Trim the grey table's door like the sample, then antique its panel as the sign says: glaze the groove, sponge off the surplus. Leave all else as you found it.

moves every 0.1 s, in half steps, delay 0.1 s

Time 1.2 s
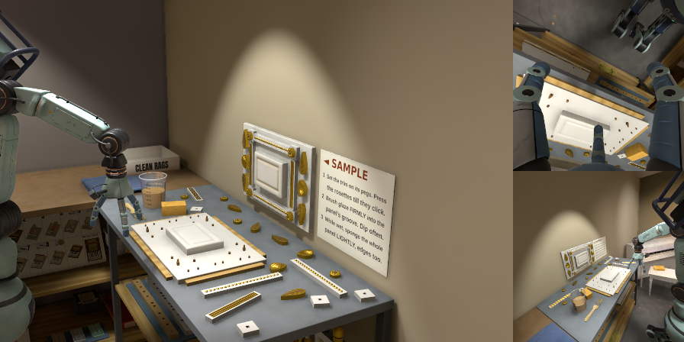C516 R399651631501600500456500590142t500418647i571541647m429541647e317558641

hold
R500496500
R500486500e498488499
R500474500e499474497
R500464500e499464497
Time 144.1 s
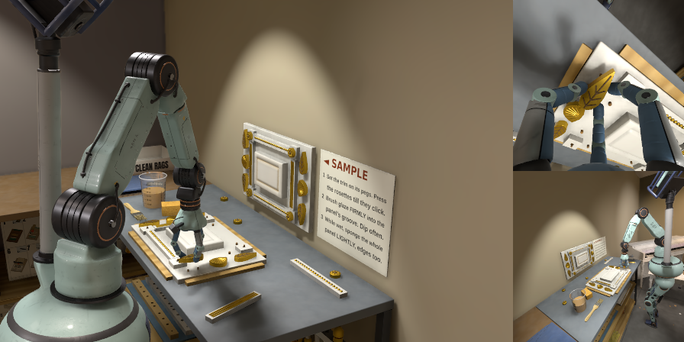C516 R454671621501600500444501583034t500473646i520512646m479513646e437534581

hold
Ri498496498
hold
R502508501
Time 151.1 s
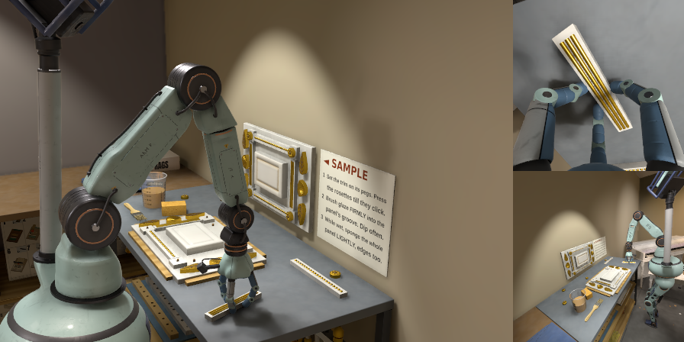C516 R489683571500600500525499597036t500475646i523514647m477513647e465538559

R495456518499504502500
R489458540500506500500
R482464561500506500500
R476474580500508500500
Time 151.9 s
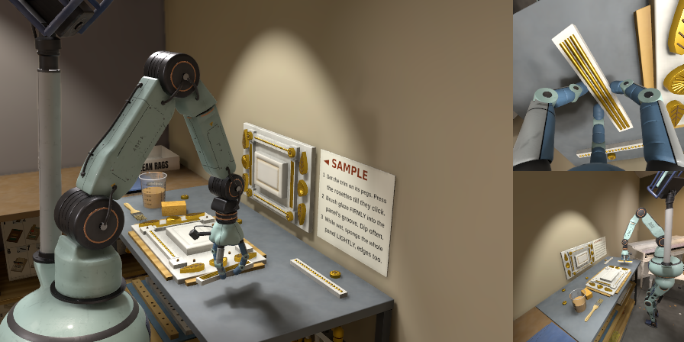C516 R481671597501600499535500594036t500475646i524514647m478513647e452532566

R470500600502514501500
R471500598502512501500
R472500596502510501500
R471500594502510501500
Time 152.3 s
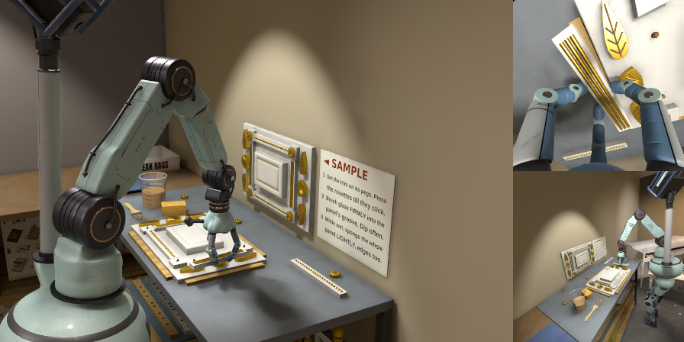C516 R475671619500600500544500590036t500475646i524514647m478513647e448536577

R474502584503508499500
R479500571503506499500
R482500557500504500500
R488500542500504500500
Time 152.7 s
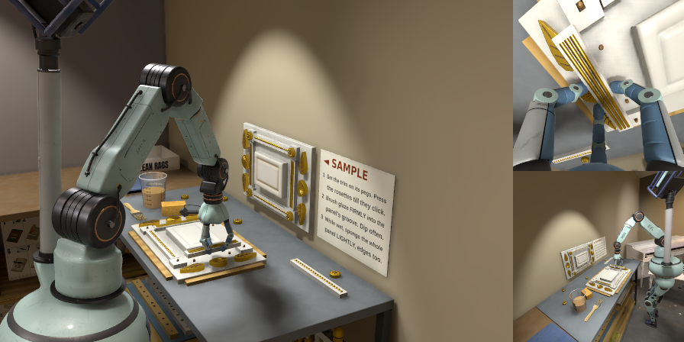C516 R469671636500600500549500587036t500475646i524514647m478513647e444541586

R493500526
R496500511
R499500502502500501500
hold
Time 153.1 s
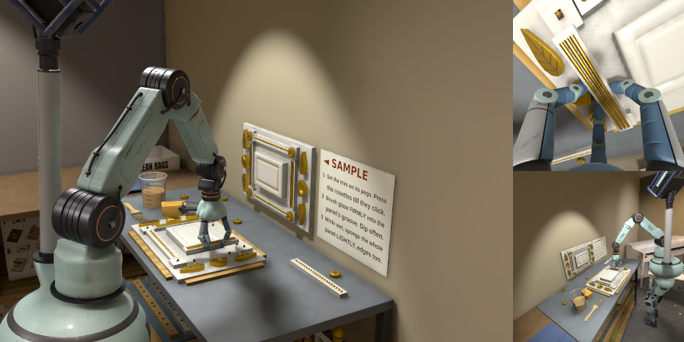C516 R468671641500600500551500586036t500475646i524514647m478513647e443544589

hold
R502510501
R502518501499502502500
R503522499
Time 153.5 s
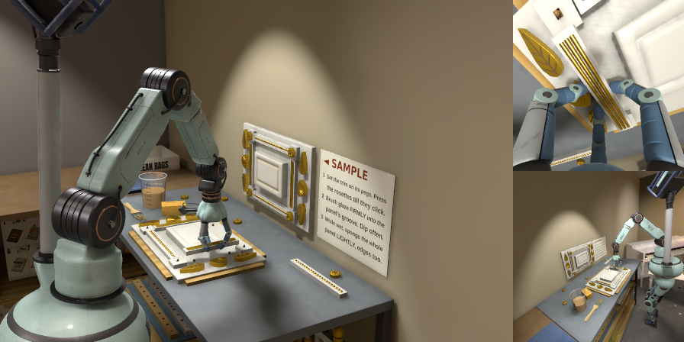C516 R468673641500600500551500586036t500475646i524514647m478513647e444544589

R503520499499502502500
R502518501
R500514500
R500512500
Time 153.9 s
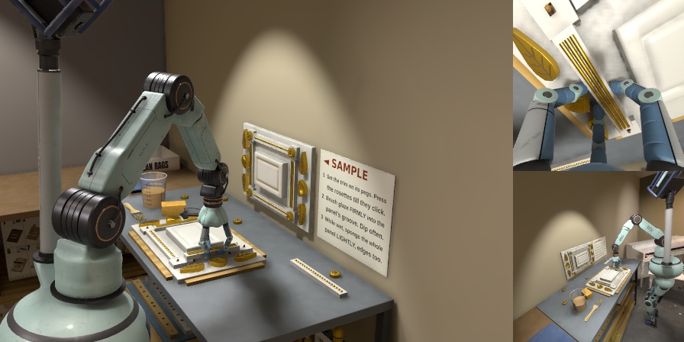C516 R468677641499600500552501586036t500475646i524514647m478513647e445547591

R500512500
R500512500
R500510500
R500506500m506496497
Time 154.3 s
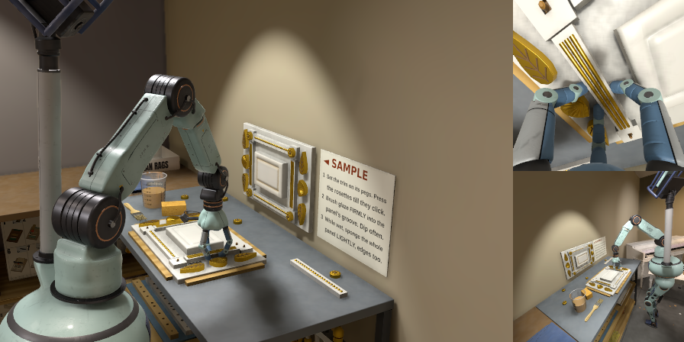C516 R468679641499600500552501586036t500475646i524513647m478513646e446549593

hold
hold
Rt500503499i493496498m504498499
Rt500499500i498499499m500501500
Rt500494500i503502500m495504501
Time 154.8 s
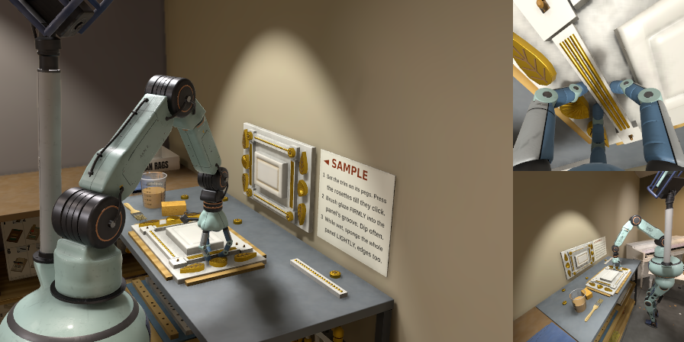C516 R468680641499600500552501586036t500475646i524513647m478512646e446549593

Rt500493500i505503500m494505501
Rt500493500m494505501
Rt500497500m496502500
Rm499501500
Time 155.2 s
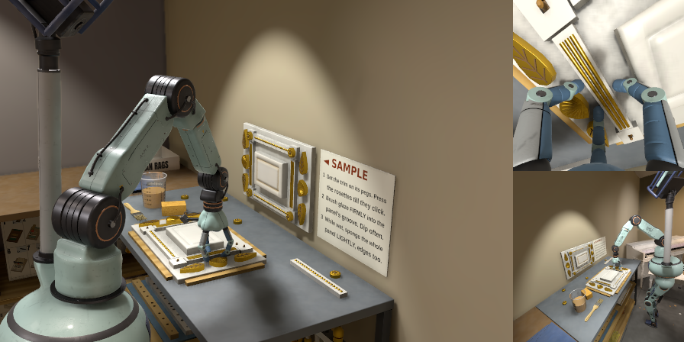C516 R468680641499600500552501586049t500467647i528516647m472516647e446549593

hold
R500494500
R500484500
R503474499
R505468498500498500500
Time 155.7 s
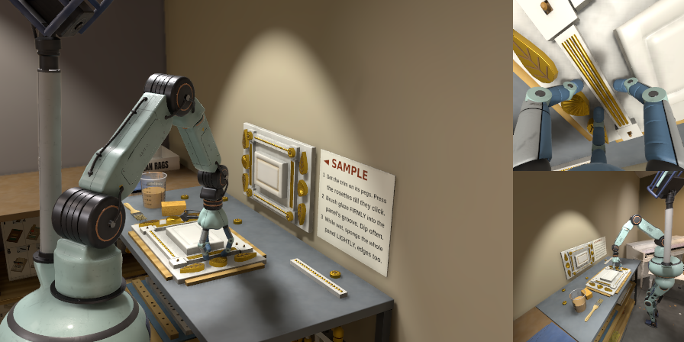C516 R468677641499600500552501586050t500467647i529516647m472517647e446548592

R517470494500496500500t500497500i503502500m496502500
R537476486500494500500
R557484479500492500500t500497500
R575488475500488500500m499500500
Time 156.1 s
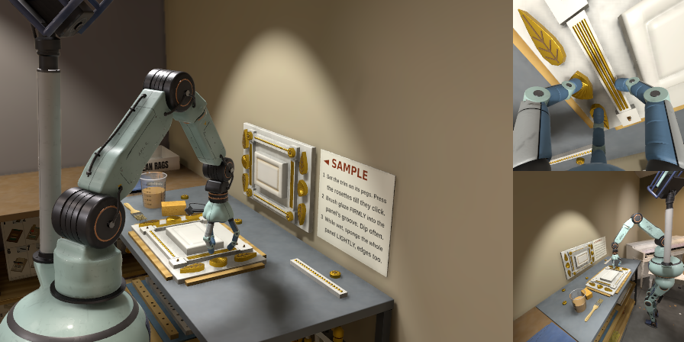C516 R474671639499600500549501587056t500464647i531518647m469518647e446545589

R589492471500484500500
R595498468498480499500
R601500467498478499500
R601500467501478498500
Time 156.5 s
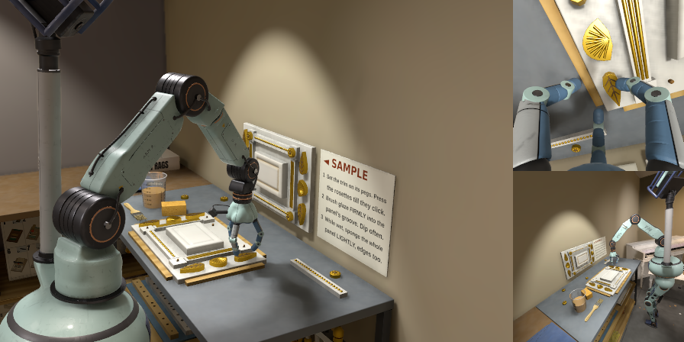C516 R494670633499600499537501593058t500463647i532518647m468518647e455547584

R598502467501476498500
R598500467501476498500
R599500466501476498500
R601500467501478498500
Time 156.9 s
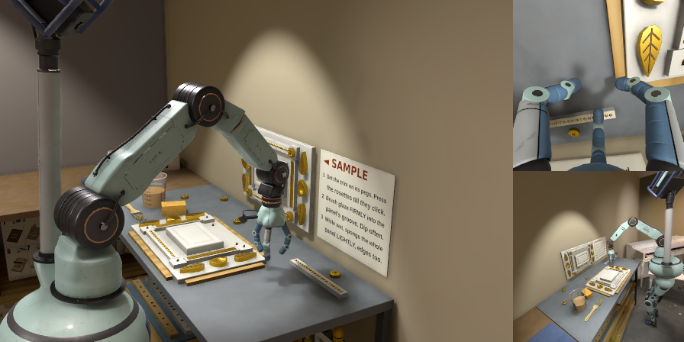C516 R516670625499600500519500598058t500463647i532518647m468518647e465552580

R597502469498480499500
R590504470498482499500
R581504474501486498500
R565504477501490498500
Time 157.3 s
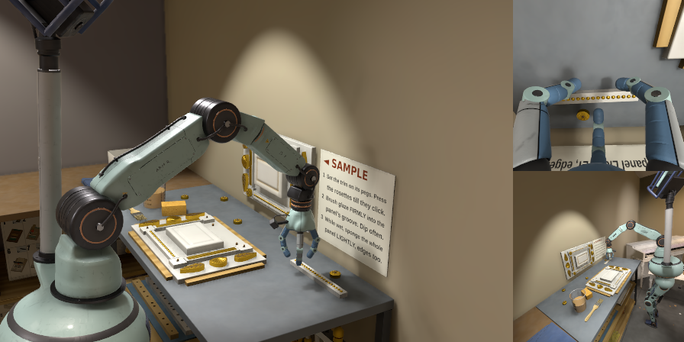C516 R537670618499600500505500600058t500463647i532518647m468518647e476561577

R548506483501494498500
R533508491501496498500
R517508494
hold
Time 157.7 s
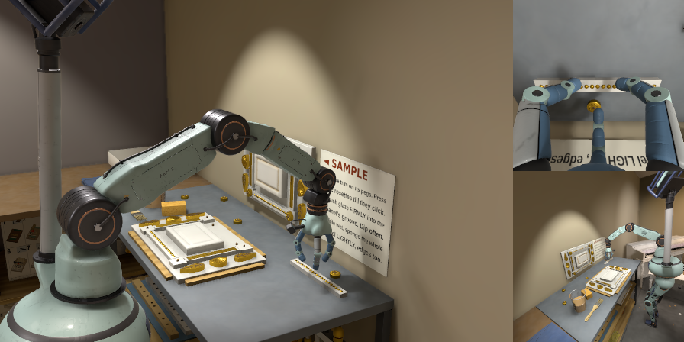C516 R546672615500600500500500600058t500463647i532518647m468518647e481568574

R500500500
hold
hold
R500508500
R500518500
